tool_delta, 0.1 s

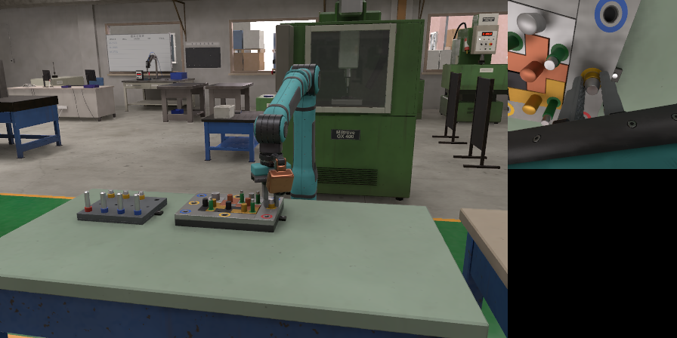R 46 429 1225, 0 100 0, 96 0 27, 21. Camera 1331, 0 26 97, 100 1 0

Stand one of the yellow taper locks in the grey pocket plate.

R500501501500500500515
